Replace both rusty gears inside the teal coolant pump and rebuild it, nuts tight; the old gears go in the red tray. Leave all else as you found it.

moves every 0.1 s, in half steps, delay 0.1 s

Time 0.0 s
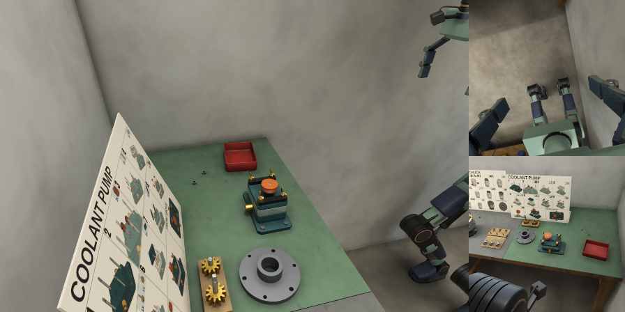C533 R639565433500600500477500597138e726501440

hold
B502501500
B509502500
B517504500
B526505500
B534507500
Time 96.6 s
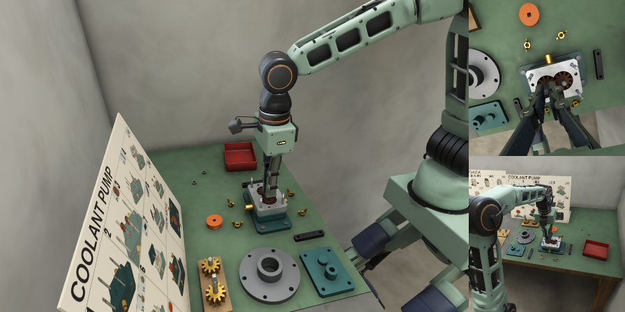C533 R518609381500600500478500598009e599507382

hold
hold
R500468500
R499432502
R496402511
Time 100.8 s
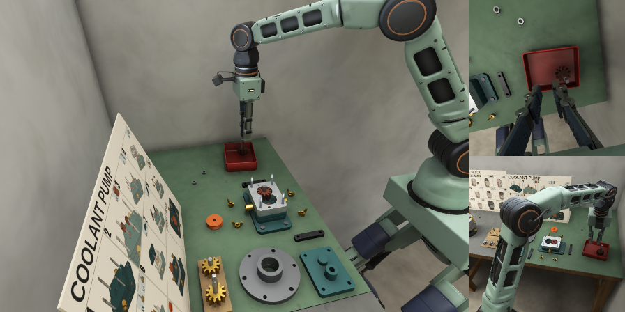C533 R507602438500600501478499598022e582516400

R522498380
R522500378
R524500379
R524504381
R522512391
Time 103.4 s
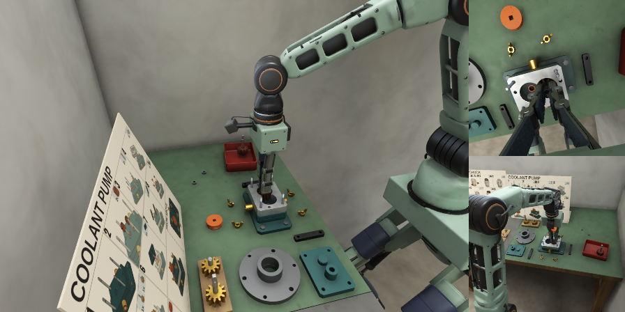C533 R516613389500600500479500598009e596508383

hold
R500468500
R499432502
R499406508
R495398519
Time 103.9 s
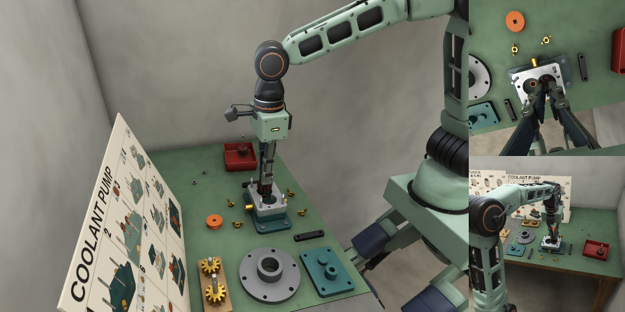C533 R516603389500600500479500598010e598507384

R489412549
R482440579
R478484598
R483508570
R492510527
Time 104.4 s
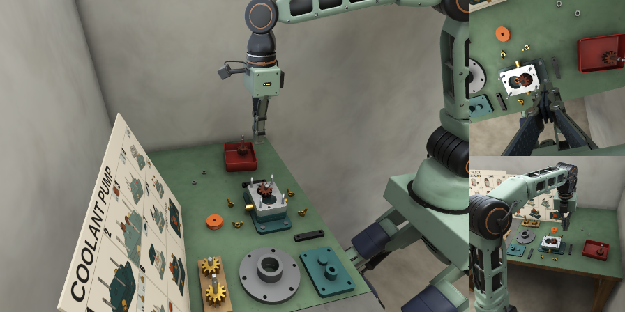C533 R512588407501600500479501598000e598507388

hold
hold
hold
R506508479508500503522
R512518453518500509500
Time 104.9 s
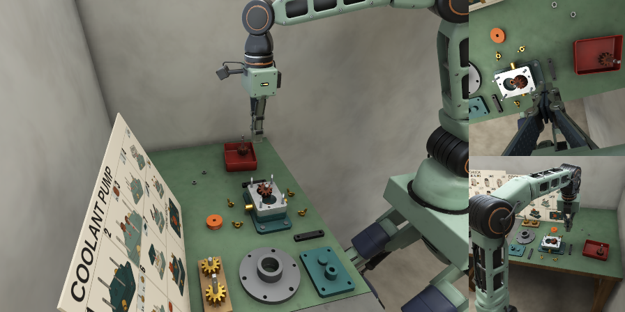C533 R512588408500600500479500598000e596508389

R520528426528500512500
R525534413535500515500
R524540411537500515500
R522540421533500514500
R513542452523500508500
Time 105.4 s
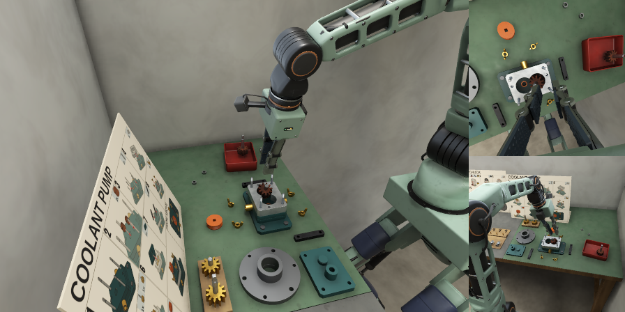C533 R517597387488595529480469593022e607504381

R503540486513500505500
R499526504
hold
hold
hold
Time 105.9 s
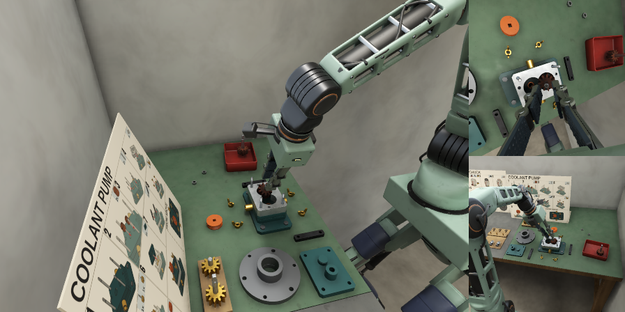C533 R518604383485592537481460590022e607505377

R498514506
R496528511
R496530511
R497520508
R499510504
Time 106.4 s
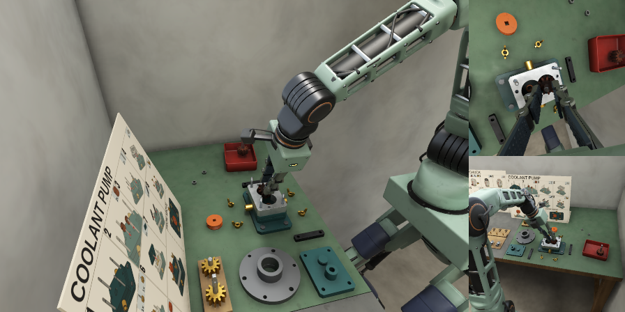C533 R518609385485592537481461590022e605506376

hold
hold
R500500500500500500478
hold
hold
hold
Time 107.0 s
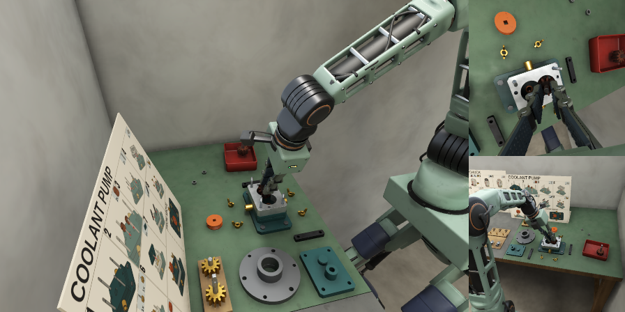C533 R517610386485592537481460590011e604506376

hold
hold
hold
hold
R500488500
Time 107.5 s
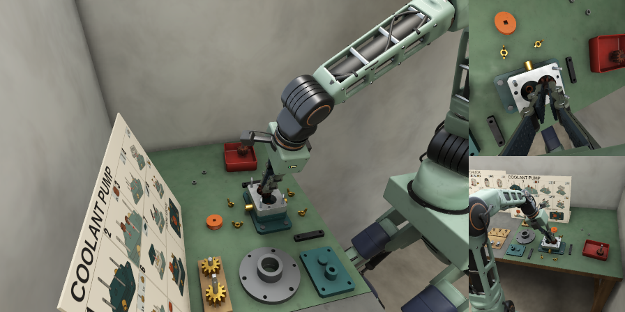C533 R517610386485592537481460590009e604506376

R499474502496500499500
R499460508480500491500
R496450516461500484500
R491450524450500480500
R489460526452500481500
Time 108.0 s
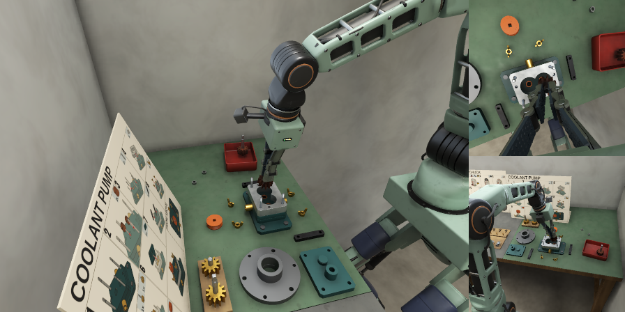C533 R517600388493598518479481596009e605505381

R491478518470500489500
hold
hold
hold
R493502531
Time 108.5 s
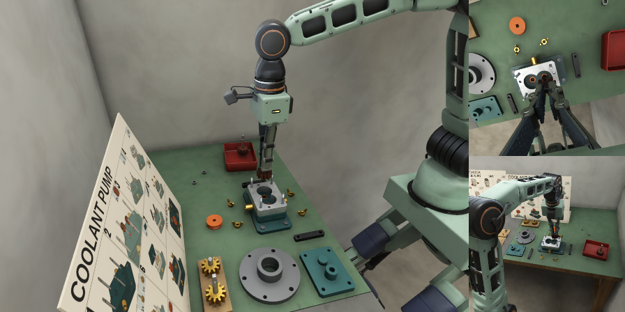C533 R516597391500600500478500598009e601506386

R485504565
R478506592
R476508602
R475508610
R475510610
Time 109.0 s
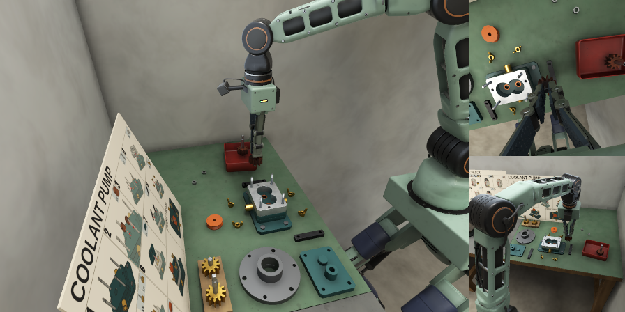C533 R511598412500600499478501598009e595508390

R476514608
R478518603
R482526579
R487530553
R495520526
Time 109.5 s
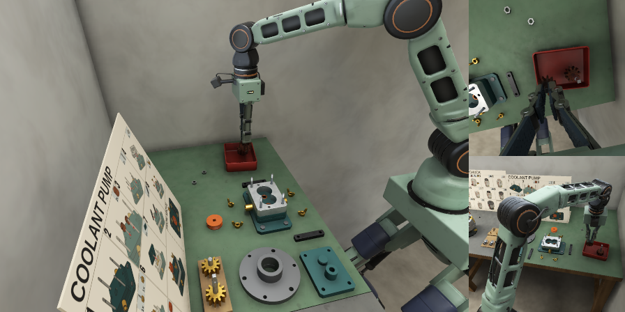C533 R505604437500600499478501598009e583516399

hold
hold
hold
R501532498
R501564496
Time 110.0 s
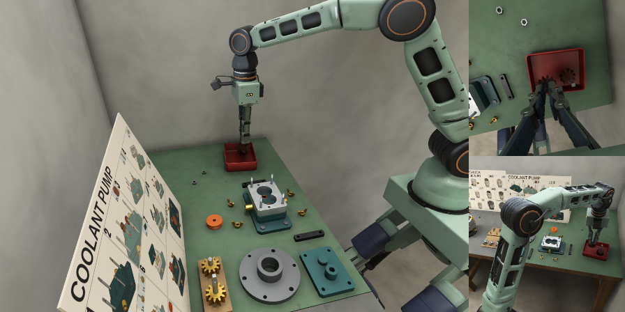C533 R505606439500600500478500598009e581517400

R499564497
R500538500
R502516501
hold
hold
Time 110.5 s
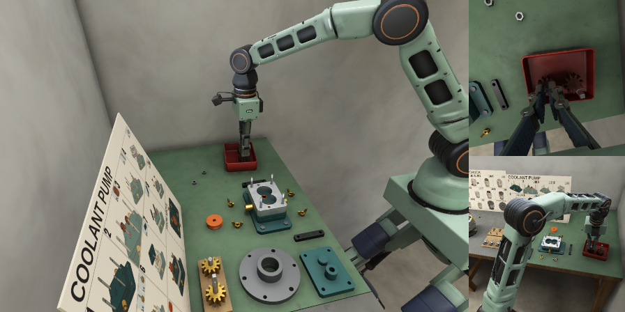C533 R505617439499600500478500598009e579519401

R500506500501500498513
hold
hold
hold
hold
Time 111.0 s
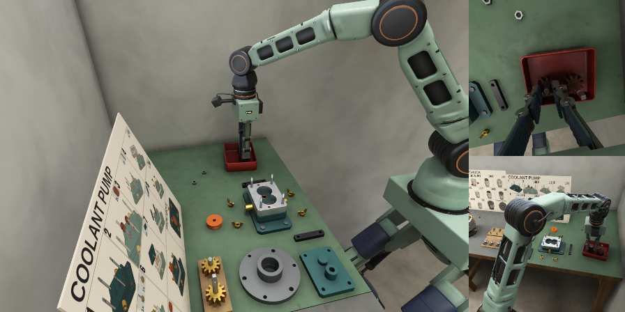C533 R505618439500600500478500598022e578519401

hold
R500482500
R499468491
R491464454
R482472413
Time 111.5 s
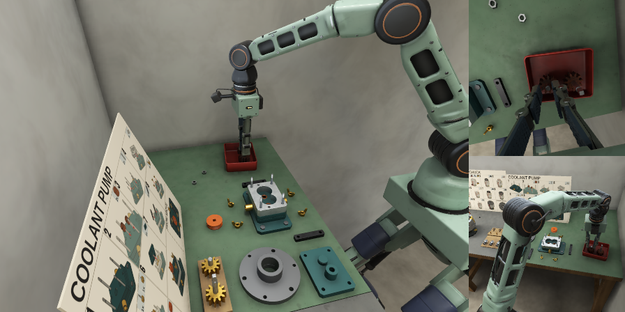C533 R505613437500600500479500598022e580518400

R477482387
R474488376
R473492373
R473494373
R474496376e490510452
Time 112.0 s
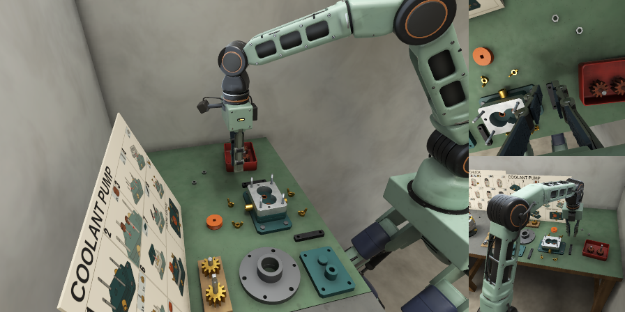C533 R498609406500600501478499598022e581516389

R474496376e488514451
R473496373e485518454
R473496373e482522455
R473496373e478526454
R474496376e476532453
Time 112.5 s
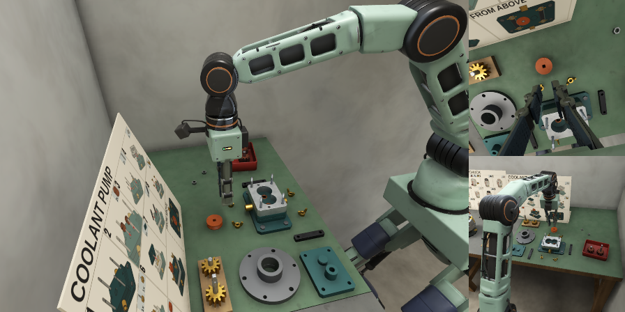C533 R490608371500600501478499598022e577521376

R474502378497500501500e473540452
R474506382
R479518403
R487526429
R493518466
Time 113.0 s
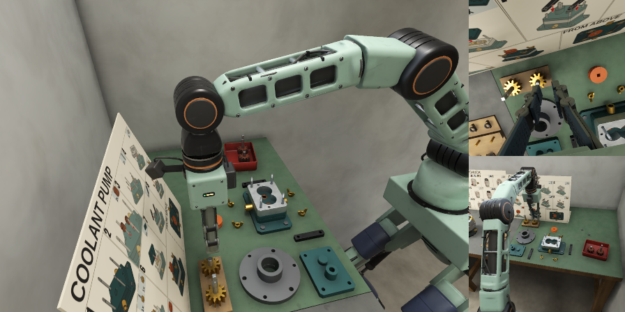C533 R484610341500600501478499598022e569532363

R498504489
hold
hold
R500514500
R500526500
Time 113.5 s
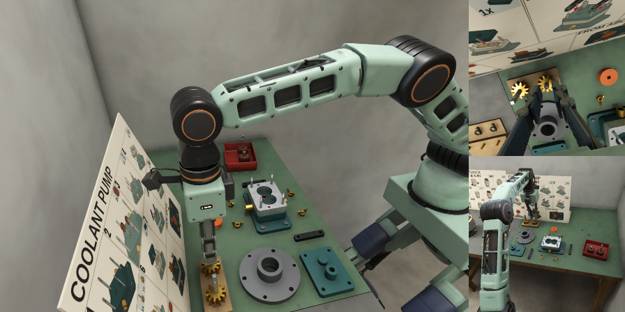C533 R484611338500600500478500598022e568535361

R502530501
R502524501
R500514500
hold
hold
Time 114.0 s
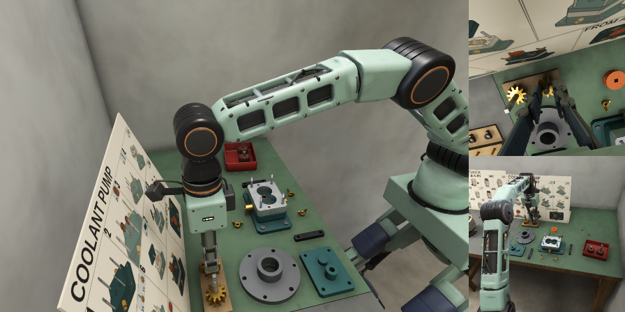C533 R484617338500600500478500598022e568535361

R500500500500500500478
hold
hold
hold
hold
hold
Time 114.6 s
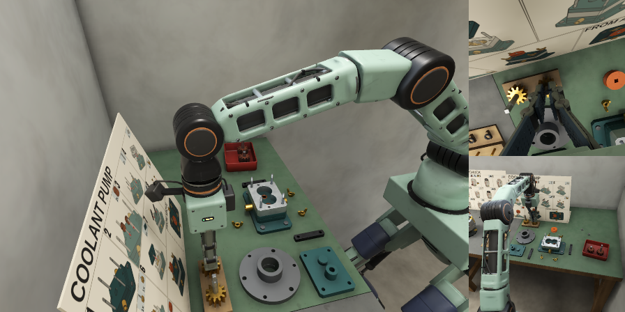C533 R484617338500600500478500598010e568535361

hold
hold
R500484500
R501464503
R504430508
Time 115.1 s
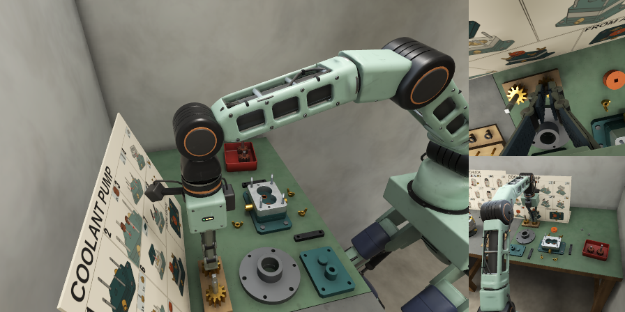C533 R484617338500600500478500598009e568535361

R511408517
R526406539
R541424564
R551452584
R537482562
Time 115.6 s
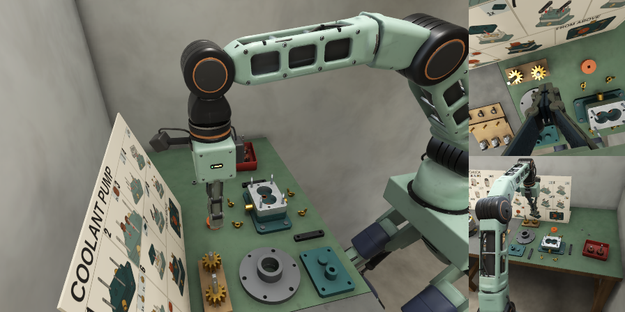C533 R488597344499600500478500598000e575525366

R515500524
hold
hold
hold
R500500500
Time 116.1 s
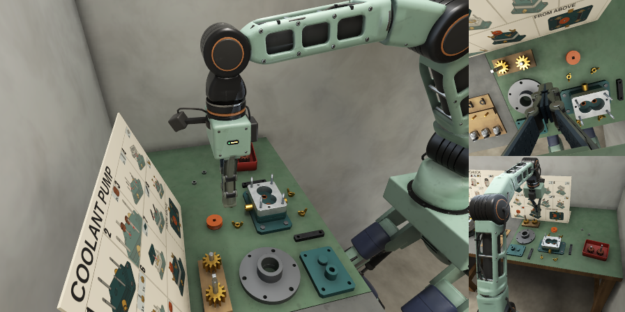C533 R494593354500600500478500598000e580520370

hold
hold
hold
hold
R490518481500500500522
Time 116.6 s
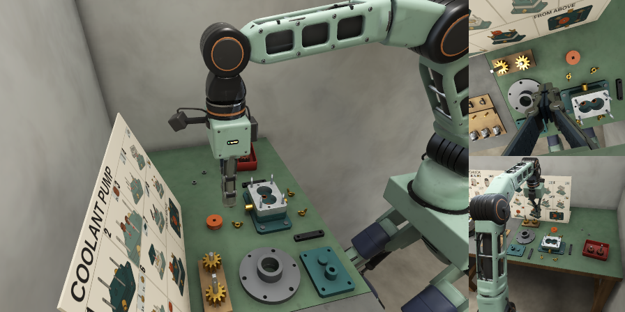C533 R494593354500600500478500598000e580520370

R479538463
R468554446
R465556443
R470552449
R478540460
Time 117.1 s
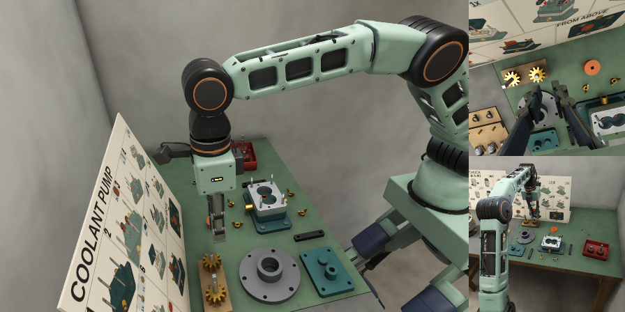C533 R487605343500600500478500598022e573528365

R488520479
hold
hold
hold
R497512501
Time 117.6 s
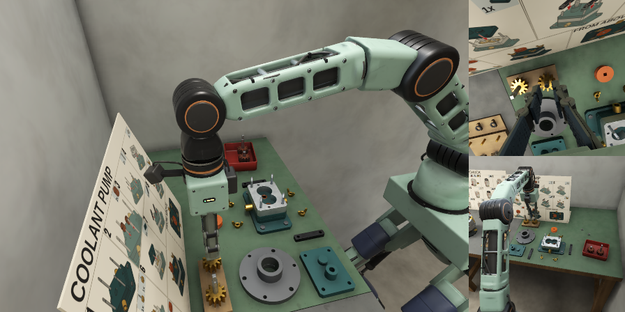C533 R485609339500600500478500598022e569533362

R497524501
R498528499
R500524500
R500516500
hold
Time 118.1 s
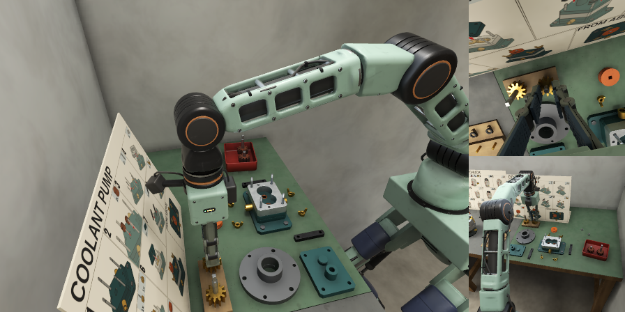C533 R484614339500600500478500598022e569534362

hold
R502500501500500500478
hold
hold
hold
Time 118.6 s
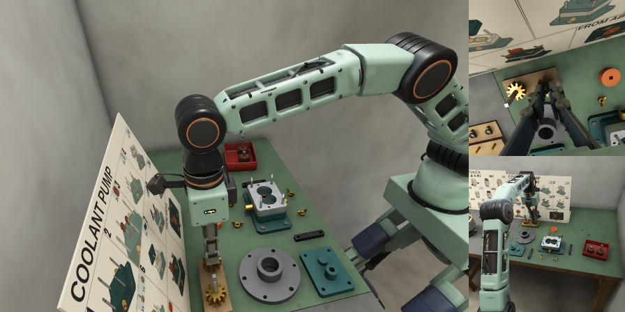C533 R485615339500600500478500598010e569534362

hold
hold
hold
hold
R500486500
R501470503
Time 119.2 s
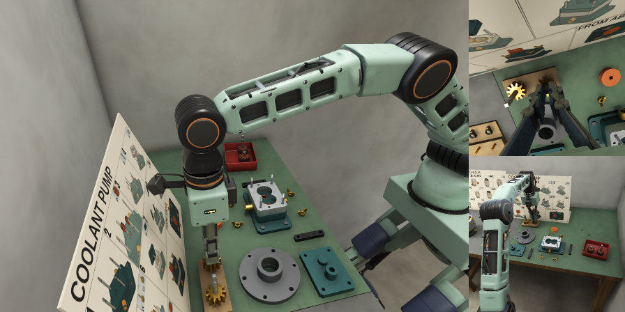C533 R485615339500600500478500598009e569534362

R510440519
R524416540
R545426571
R561452596
R567476609
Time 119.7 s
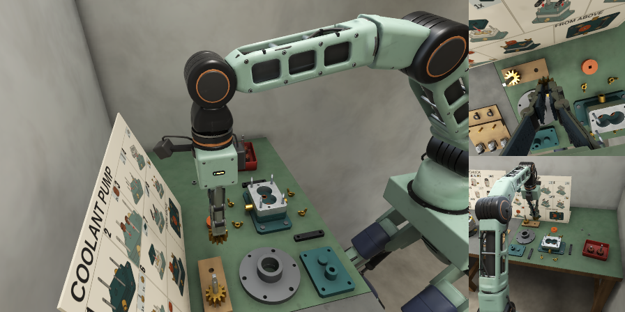C533 R488601345499600500478500598009e576524367

R568490612
R572500613
R571506610
R562520599
R551532582
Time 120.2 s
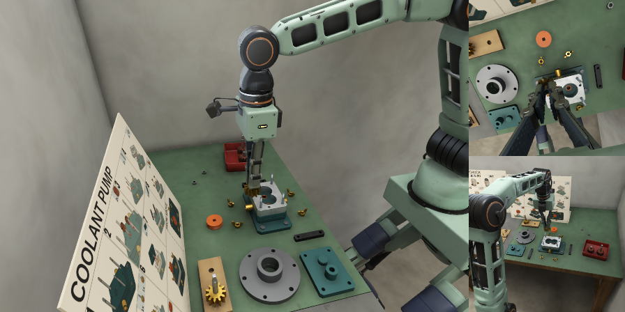C533 R507597375499600499478501598009e595509381

R528530546
R509522516
R500512500
hold
hold
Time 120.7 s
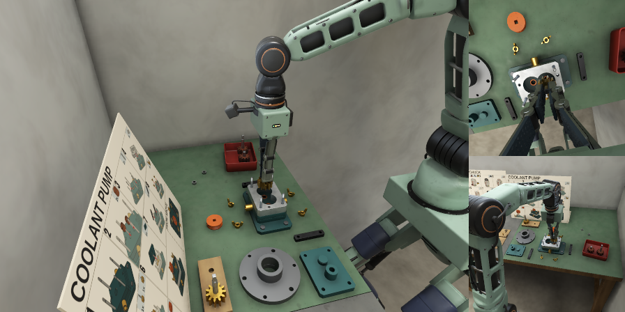C533 R516604389500600500478500598009e599507384

R498500499
hold
R500508500
R501514498
R501518498
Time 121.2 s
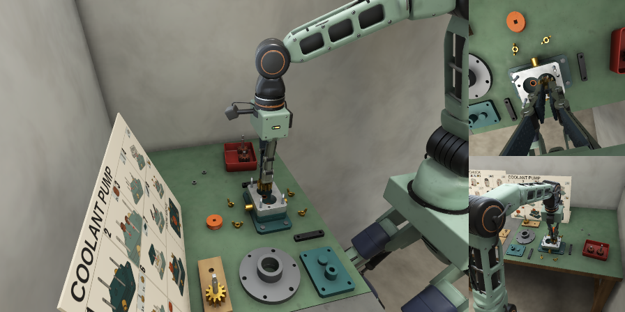C533 R516605389500600500478500598009e599507384

R500516500
R500514500
R500510500
R500506500
hold
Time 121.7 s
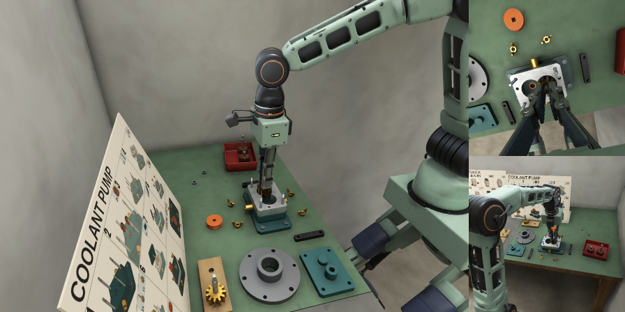C533 R516609389500600500478500598009e598507384

hold
hold
R500506500
R500512500
R500514500
R500512500
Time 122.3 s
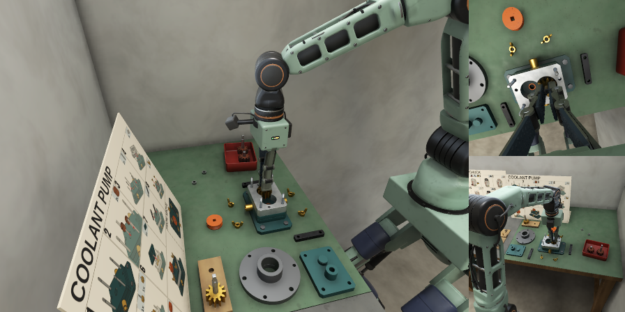C533 R516611389500600500478500598009e597508384

R500510500
R500506500
hold
hold
R502502501500500500513
hold
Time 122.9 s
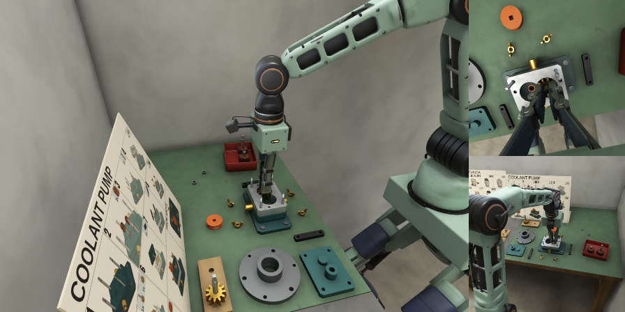C533 R516613389500600500478500598009e596508384

R500502500
hold
hold
hold
R500484500
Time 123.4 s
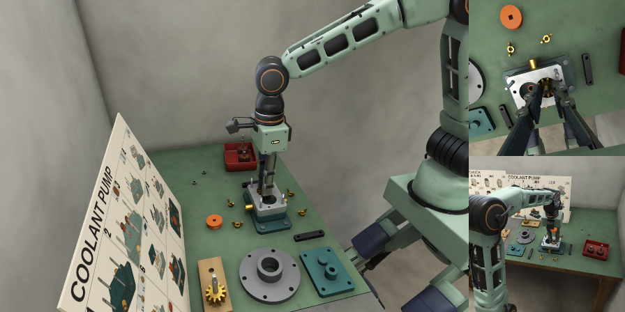C533 R516613389500600500478500598022e596508384

R498464499
R495436490
R489418473
R476424443
R464450417
